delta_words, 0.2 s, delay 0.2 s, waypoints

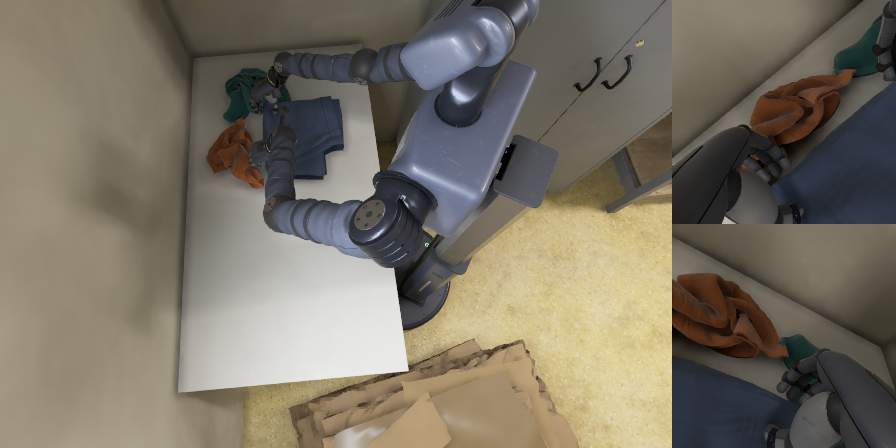R -279 1162 851, 5 99 -14, -99 6 8, 37, tips 15 21 124, 21 73 125, 4 73 125, -12 72 121, -28 74 109. L -263 1162 658, 7 99 11, 99 -6 -8, 37, tips 15 -21 124, 21 -73 125, 4 -72 125, -12 -72 122, -28 -74 109. Base. Camera 2025, -2 94 33, 100 2 0

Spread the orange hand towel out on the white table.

R left 1 up 2 near 1 tipaway 0 close 1t500501500i500499500m500499500r500500500l500500500 L right 1 up 1 away 1 tipaway 0 close 1t500499500i500501500m500500500r500500500l500500500 B500500500
